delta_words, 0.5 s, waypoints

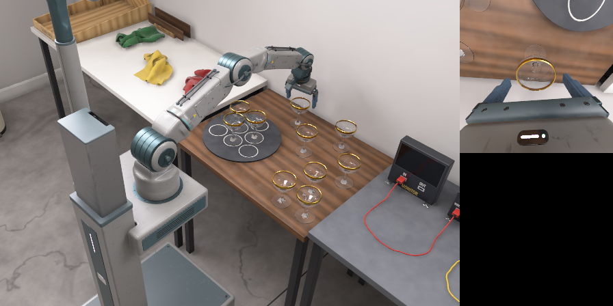R 328 1097 1632, 13 97 19, -81 0 58, 110. Base. Camera 1220, 2 65 76, 100 -3 0

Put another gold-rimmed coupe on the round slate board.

R down 21 away 1
